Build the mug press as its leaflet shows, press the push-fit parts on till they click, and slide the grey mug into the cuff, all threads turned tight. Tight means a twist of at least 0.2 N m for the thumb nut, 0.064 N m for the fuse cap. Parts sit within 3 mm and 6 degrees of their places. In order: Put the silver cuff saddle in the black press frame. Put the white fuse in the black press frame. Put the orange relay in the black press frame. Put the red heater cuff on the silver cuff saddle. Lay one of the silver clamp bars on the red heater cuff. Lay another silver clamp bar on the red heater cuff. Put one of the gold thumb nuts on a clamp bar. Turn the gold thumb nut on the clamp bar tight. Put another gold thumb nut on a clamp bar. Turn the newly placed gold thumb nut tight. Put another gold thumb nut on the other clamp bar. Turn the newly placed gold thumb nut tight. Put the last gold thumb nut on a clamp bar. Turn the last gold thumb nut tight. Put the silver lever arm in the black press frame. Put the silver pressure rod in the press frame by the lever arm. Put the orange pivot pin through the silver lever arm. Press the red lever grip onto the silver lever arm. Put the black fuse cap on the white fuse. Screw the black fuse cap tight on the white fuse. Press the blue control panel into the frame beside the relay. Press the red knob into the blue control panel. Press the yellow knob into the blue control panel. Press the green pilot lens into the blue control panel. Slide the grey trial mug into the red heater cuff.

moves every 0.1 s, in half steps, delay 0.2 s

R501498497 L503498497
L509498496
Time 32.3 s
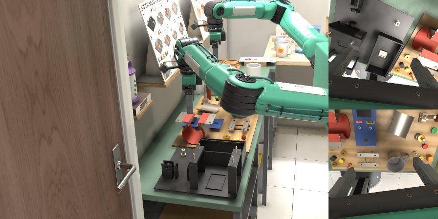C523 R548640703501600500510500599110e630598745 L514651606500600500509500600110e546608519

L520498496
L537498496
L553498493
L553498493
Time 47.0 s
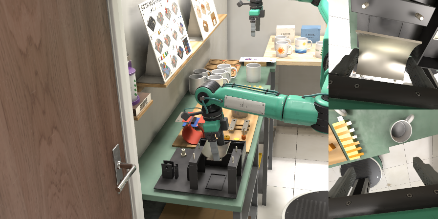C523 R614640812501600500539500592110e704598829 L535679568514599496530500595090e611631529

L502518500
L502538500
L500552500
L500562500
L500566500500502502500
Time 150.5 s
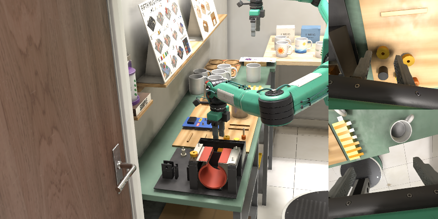C523 R614640813501600500539500592110e704598829 L542702638500600500554500584043e579635553

L502522498
L500518500
L502514500
L502508500
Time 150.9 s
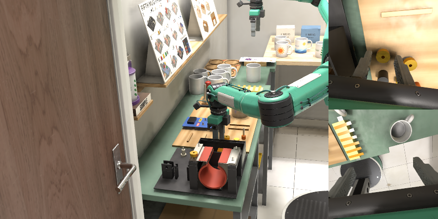C523 R614640812501600500539500592110e704598829 L542706638499600500553501585043e579636554

hold
hold
L500498498502500500460
L500498498502500500460
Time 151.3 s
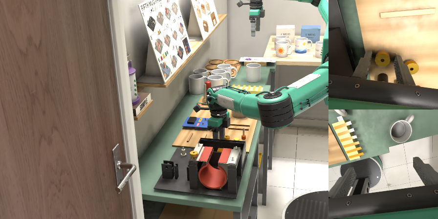C523 R614640812501600500539500592110e704598829 L542709638499600500553501585043e579637554

L502498500500500500469
hold
L502498500
hold
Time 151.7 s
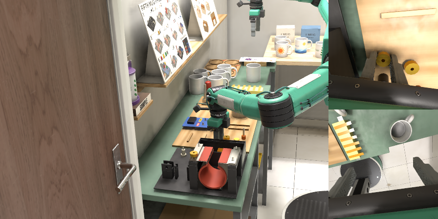C523 R614640812501600500539500592110e704598829 L542709638499600500553500585025e579637554

hold
hold
hold
L502498498
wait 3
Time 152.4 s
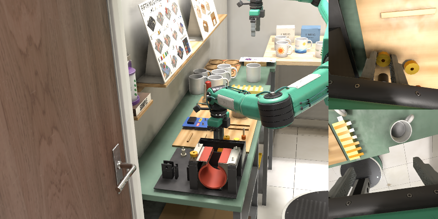C523 R614640812501600500539500592110e704598829 L542709638499600500553500585025e579637554

L500488500
L500476500
L502458498
L502450498
L502454500
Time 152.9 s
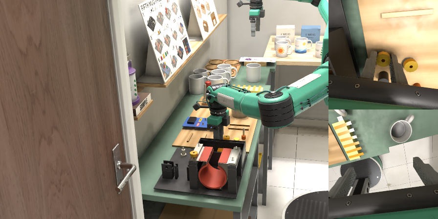C523 R614640812501600500539500592110e704598829 L542706638499600500553500585025e579636553

L502466500
L502482500
hold
hold
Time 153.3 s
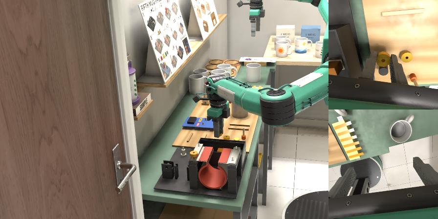C523 R614640813501600500539500592110e704598829 L542698638499600500553500585025e580634553

hold
L497490488500492500500
L491476473500480500500
L482456450500464500500e523482475
L474442433500450500500
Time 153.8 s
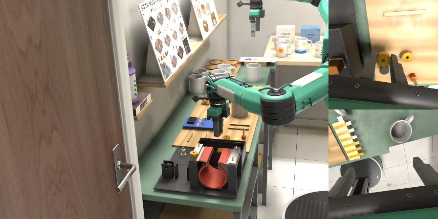C523 R614640813501600500539500592110e704598829 L541696636499600500550500587025e580634552

L468434423500440500500
L468436421500438500500
L471442431498436500500
L479452442498436500500
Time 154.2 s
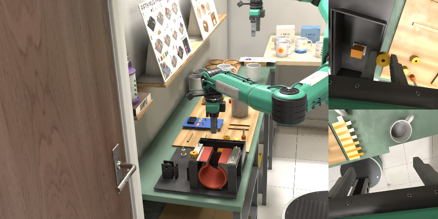C523 R614640812501600500539500592110e704598829 L535685623500600500516500599025e586631546

L482464456500436500500
L488474465500436500500
L488478467500436500500
L488478467500438502500
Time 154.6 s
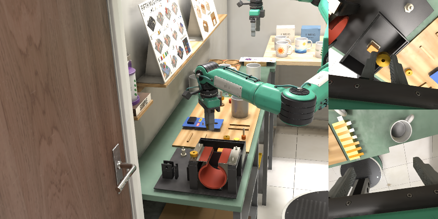C523 R614640812501600500539500592110e704598829 L531676611500600500469500595025e591629542

L482480456500436502500
L479484442498436500500
L470488421500436500500
L465496410500440500500
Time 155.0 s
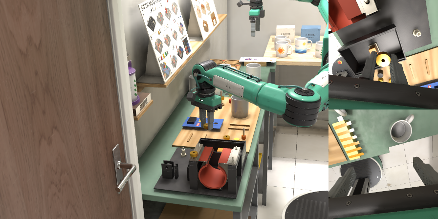C523 R614640812501600500539500592110e704598829 L527672603499600500430499572025e594629540

L465504414500448500500
L473510431498458502500
L485512460498474502500
L494510483
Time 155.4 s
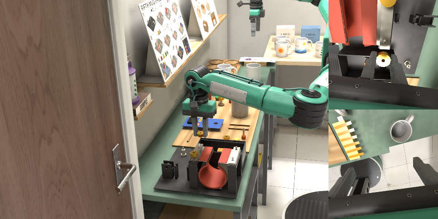C523 R614640812501600500539500592110e704598829 L520672586500600501408500538025e598630537

L500504496500498500500
hold
hold
hold
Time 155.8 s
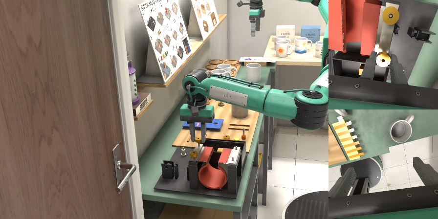C523 R614640812501600500539500592110e704598829 L518674582500600500405500530025e599630536

hold
L504498501
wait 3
L502500500
L502502500
L502504502
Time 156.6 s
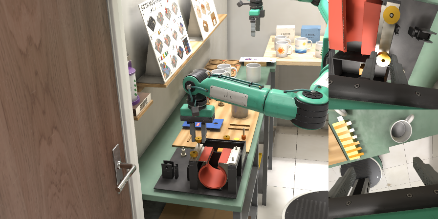C523 R614640812501600500539500592110e704598829 L518674582500600500405500530025e599630536

L502504502
L502506500
L502506500
L504510500
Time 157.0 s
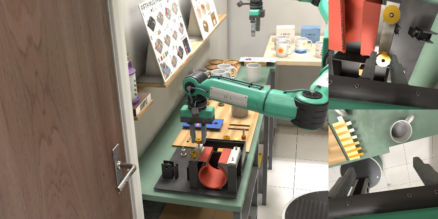C523 R614640812501600500539500592110e704598829 L518676583500600500405500530025e599630536

L504512500
L502508500
hold
hold
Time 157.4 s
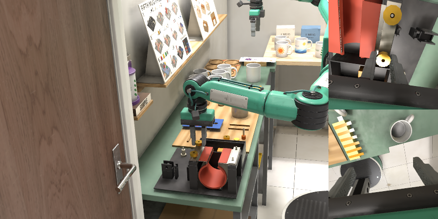C523 R614640812501600500539500592110e704598829 L518678583500600500405499530025e599631536

hold
L502502500500544500500
L502502500500588500500
L502502500500610500500
L502502500500612500500
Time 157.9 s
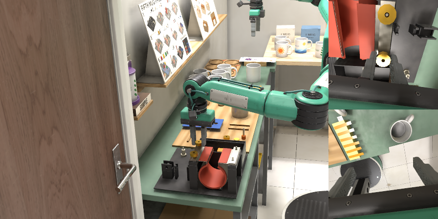C523 R614640812501600500539500592110e704598829 L518678583500600500412499548025e599631536

L502502500500612500500
L502502500500614500500
L502502500500612500500
L502502500502612500500
